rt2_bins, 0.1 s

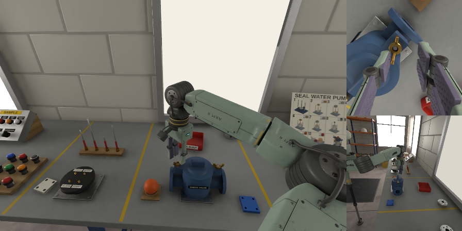R 693 16 951, -1 1 -100, 71 71 0, 37. Base. Camera 247 6 1367, 88 6 -48, 6 -100 0

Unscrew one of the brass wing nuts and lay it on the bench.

0 121 128 128 128 128 128 175 128 128 128
